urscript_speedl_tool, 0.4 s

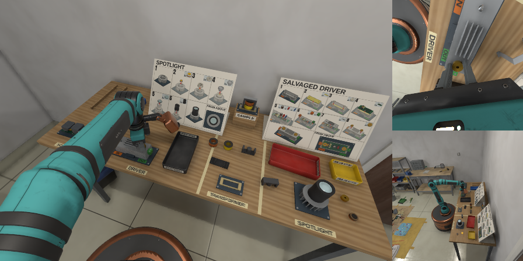R -215 605 479, 0 100 0, -25 0 97, 25. Base. Camera 674, 2 73 69, 100 -2 0

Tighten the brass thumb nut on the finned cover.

speedl(in_tool([0.000, -0.001, 0.001, 0.00, 0.00, 0.81]), a=5)
rq_move(255)
set_base([0.000, 0.000, 0.000])
